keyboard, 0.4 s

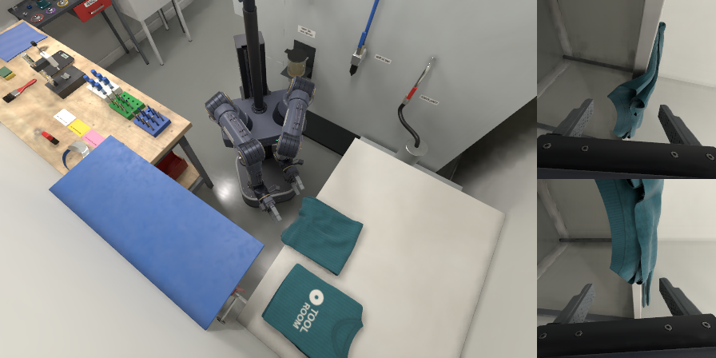R 6 1210 329, 49 16 -86, 14 -98 -10, 90. L 125 1212 492, 42 15 -90, 15 -98 -10, 90. Base. Camera 2055, -3 91 42, 100 3 0

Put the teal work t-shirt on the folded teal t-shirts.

R> d8 s17 z15 L> d7 f2 s16 z14
